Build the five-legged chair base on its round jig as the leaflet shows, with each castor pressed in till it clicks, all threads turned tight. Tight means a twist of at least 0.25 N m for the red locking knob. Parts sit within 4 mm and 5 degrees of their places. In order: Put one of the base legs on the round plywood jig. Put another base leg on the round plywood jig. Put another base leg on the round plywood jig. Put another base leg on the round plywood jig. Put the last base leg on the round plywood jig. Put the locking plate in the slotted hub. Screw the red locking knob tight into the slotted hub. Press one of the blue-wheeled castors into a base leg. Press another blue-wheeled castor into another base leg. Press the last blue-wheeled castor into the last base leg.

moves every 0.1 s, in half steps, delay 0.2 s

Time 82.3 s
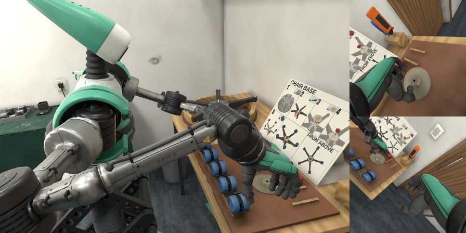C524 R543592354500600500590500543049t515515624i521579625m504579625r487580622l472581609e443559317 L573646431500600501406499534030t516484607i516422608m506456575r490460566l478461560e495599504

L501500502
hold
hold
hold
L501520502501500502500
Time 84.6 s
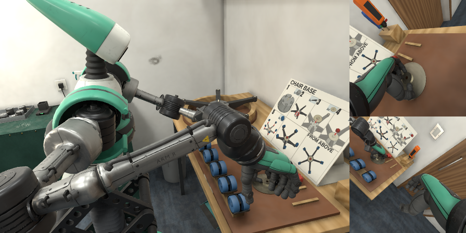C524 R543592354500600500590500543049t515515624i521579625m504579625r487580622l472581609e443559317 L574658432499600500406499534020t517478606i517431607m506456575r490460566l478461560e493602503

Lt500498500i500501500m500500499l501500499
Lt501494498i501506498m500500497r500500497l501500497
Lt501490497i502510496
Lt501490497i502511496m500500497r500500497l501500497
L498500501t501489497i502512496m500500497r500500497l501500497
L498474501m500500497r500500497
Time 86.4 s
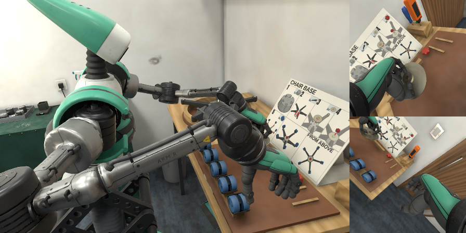C524 R543592354500600500590500543049t515515624i521579625m504579625r487580622l472581609e443559317 L570628464499600500401499514017t518476607i518432608m506455563r490458556l478459551e489595530

L486498610500478500500e456496558
L486498610500480500500e455492554
L488498610500480500500
L488498610500480500500
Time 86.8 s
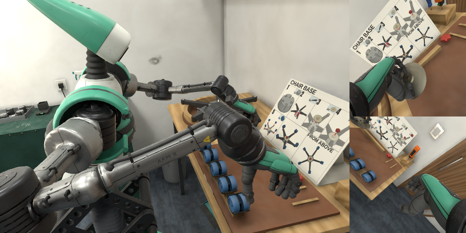C524 R543592354500600500590500543049t515515624i521579625m504579625r487580622l472581609e443559317 L567628487499600500400499499017t517476607i518432608m506455563r490457556l478458551e480595543

L486496610500480500500
L486498610501480502500
L488498610501480502500
L488498610500478500500
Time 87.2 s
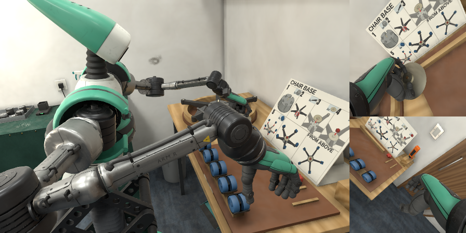C524 R543592354500600500590500543049t515515624i521579625m504579625r487580622l472581609e443559317 L565628511500600499401499485017t517476607i518432608m506455563r490457556l478458551e470593553

L486496610502478499500e461480530
L486496610502480499500e462478528
L488496610500480500500e467480522
L488498610500480500500
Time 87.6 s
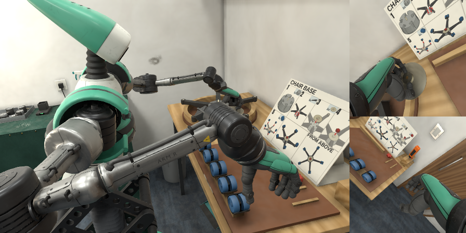C524 R543592354500600500590500543049t515515624i521579625m504579625r487580622l472581609e443559317 L563628534499600499405499470017t517476607i518432608m506455563r490457556l478458551e461590560

L486498610500480500500
L485498608500480500500
L488496610501478498500
L488498610502478499500
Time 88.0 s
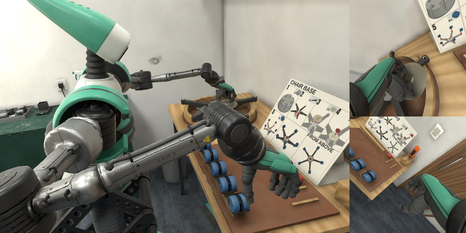C524 R543592354500600500590500543049t515515624i521579625m504579625r487580622l472581609e443559317 L560628557499600499410499456017t517476607i518432608m506455563r490457556l478458551e455587564

L485498608500480500500
L486502602500482500500
L489510593501482498500
L493520564501488498500
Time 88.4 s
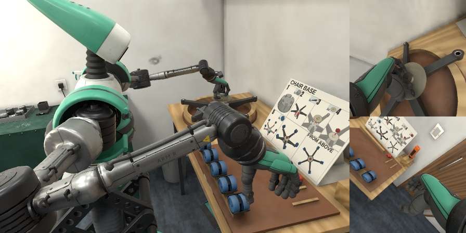C524 R543592354500600500590500543049t515515624i521579625m504579625r487580622l472581609e443559317 L558628580499600499418499443017t517476607i518432608m506455563r490457556l478458551e453585565

L495528533502494499500e502502499
L499524511e502500499
L501510502500498500500
L499502498
